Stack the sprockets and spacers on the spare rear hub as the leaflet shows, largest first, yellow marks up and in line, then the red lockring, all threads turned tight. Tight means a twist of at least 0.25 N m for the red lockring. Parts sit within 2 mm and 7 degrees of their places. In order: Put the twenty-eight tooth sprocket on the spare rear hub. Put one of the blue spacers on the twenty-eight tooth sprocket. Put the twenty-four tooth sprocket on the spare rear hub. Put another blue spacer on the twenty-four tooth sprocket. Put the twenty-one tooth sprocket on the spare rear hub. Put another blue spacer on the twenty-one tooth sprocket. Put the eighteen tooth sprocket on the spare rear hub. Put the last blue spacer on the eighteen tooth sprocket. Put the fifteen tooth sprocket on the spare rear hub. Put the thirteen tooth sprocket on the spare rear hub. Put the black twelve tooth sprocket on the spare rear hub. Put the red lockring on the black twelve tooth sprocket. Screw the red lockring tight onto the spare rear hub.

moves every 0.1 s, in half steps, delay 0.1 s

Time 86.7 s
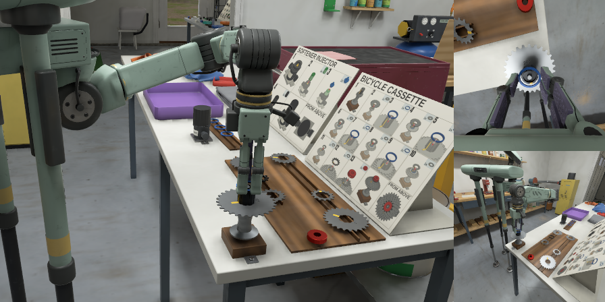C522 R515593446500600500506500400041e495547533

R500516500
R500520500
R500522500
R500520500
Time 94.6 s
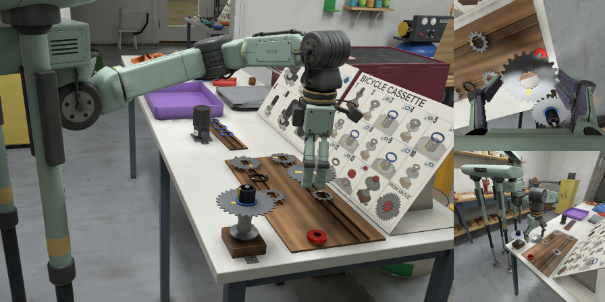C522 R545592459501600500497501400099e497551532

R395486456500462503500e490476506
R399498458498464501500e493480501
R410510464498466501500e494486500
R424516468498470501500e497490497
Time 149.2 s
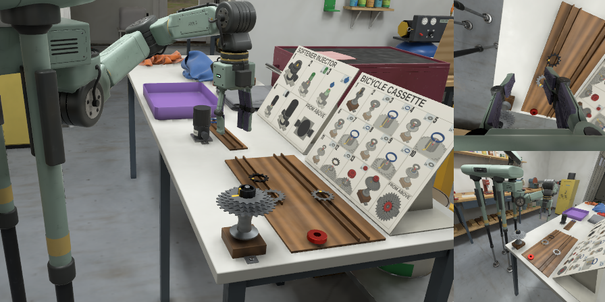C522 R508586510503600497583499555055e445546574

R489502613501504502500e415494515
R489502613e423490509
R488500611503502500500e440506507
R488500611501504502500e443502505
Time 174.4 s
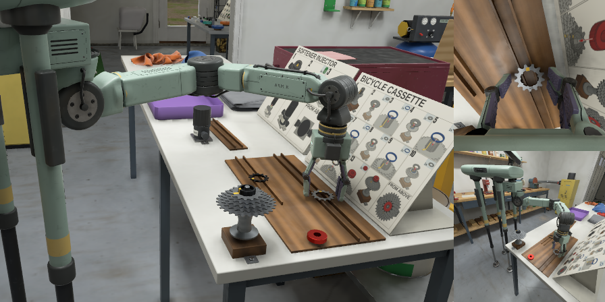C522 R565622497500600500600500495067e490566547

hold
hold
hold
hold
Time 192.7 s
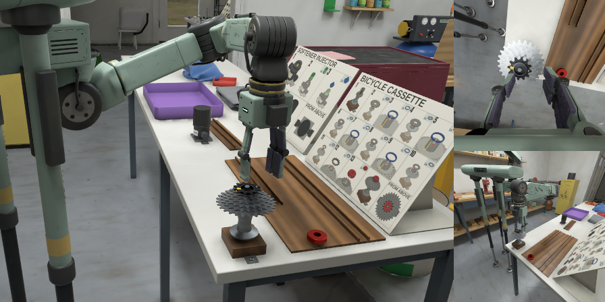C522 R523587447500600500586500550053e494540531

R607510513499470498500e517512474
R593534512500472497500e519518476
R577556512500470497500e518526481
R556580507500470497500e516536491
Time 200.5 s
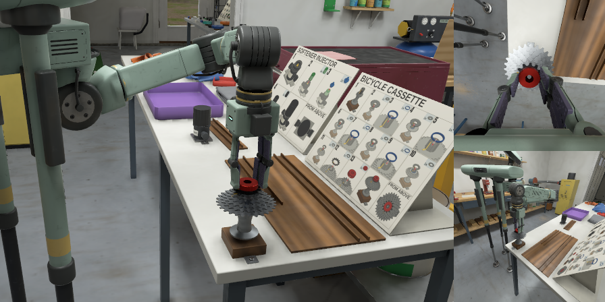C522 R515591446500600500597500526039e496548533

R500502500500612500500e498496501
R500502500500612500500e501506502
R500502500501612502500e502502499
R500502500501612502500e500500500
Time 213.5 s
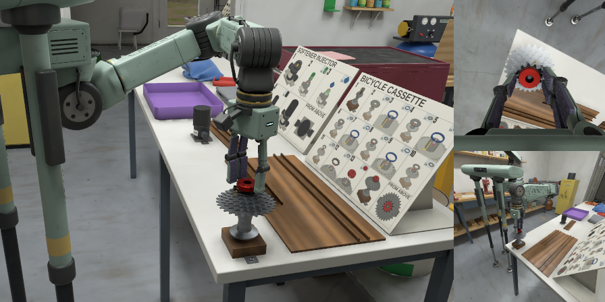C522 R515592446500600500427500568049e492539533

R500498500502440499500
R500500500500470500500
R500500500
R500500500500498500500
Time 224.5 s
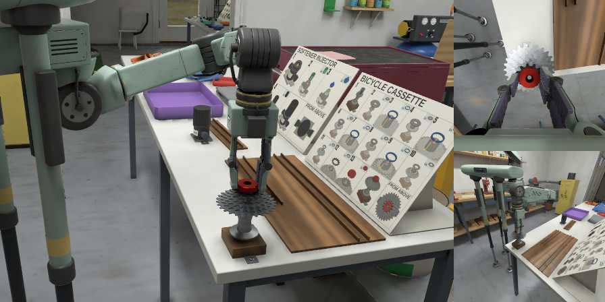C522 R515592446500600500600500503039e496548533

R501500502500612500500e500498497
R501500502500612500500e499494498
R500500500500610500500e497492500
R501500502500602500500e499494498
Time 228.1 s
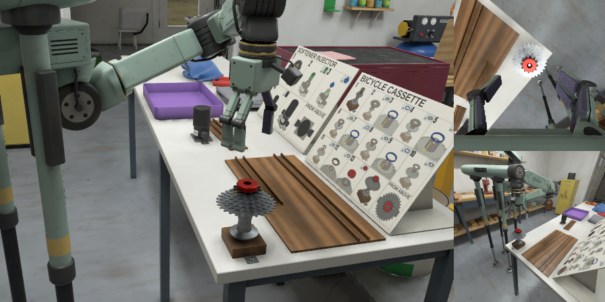C522 R515571446500600500440500420100e493537529

hold
hold
hold
hold
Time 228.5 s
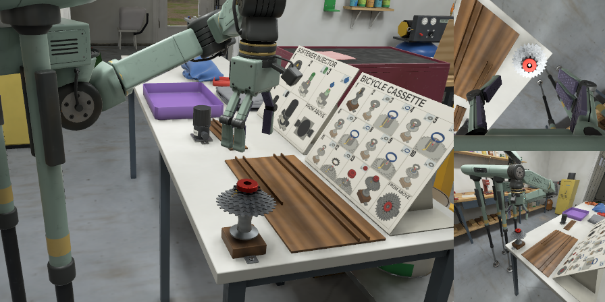C522 R515571446500600500440500420100e493537529

done
